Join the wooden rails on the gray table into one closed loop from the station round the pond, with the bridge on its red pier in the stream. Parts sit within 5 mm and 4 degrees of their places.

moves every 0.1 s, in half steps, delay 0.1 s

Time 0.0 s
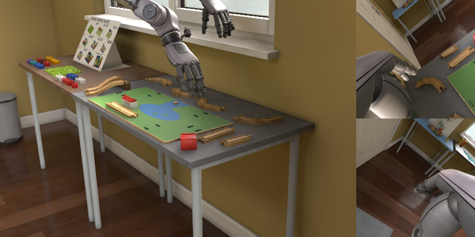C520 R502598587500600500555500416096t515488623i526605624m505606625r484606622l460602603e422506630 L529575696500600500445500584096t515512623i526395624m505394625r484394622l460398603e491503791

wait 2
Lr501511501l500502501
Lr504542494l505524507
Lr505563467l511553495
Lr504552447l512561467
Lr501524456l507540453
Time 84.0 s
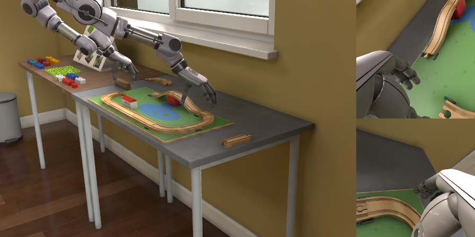C520 R511632657500600500598500480096t515488623i526605624m505606625r484606622l460602603e423540631 L433636765500600498400500492057t515489624i524418625m505418625r489460566l473463559e339548776

L580502594503462501500
L579502595502462499500
L580500594502464499500
L580500594503464501500
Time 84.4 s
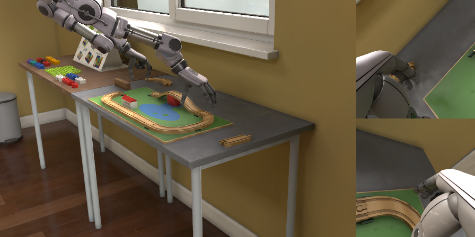C520 R511632657500600500598500480096t515488623i526605624m505606625r484606622l460602603e423540631 L450636784500600499406500466057t515489624i524417625m505418625r489460566l473463559e354550782

L579500593503468501500
L578500594503470501500
L575500588503474501500
L563504577501478502500
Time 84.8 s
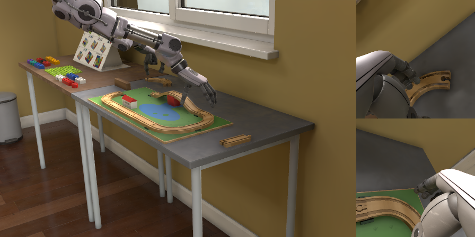C520 R511632657500600500598500480096t515488623i526605624m505606625r484606622l460602603e423540631 L468636806500600500417500444057t515489624i524417625m505418625r489460566l473463559e375555781

L541522546500488500500
L515536517
L500532500
L498514497
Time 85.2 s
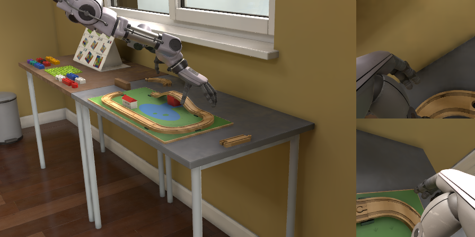C520 R511632658500600500598500480096t515488623i526605624m505606625r484606622l460602603e423540631 L475639815500600500422500438057t515489624i524417625m505418625r489460566l473463559e384558777

hold
hold
hold
hold
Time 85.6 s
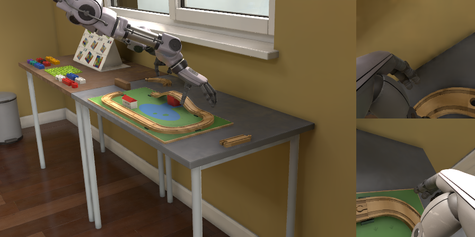C520 R511632657500600500598500480096t515488623i526605624m505606625r484606622l460602603e423540631 L475641814500600500422500438057t515489624i524417625m505418625r489460566l473463559e385559776

L500502500
L499502498
hold
hold
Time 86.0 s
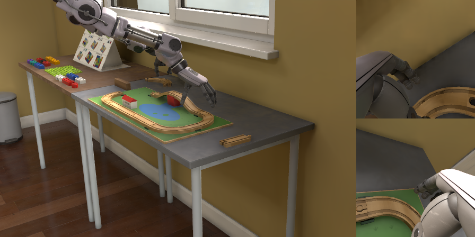C520 R511632657500600500598500480096t515488623i526605624m505606625r484606622l460602603e423540631 L475641814500600500422500438057t515489624i524417625m505418625r489460566l473463559e385559776

hold
L500514500
L500528500t500497500i500502500m500501500
L499536498t500494500i500505500m500505500
L499534498t500491500i499508500m500508500
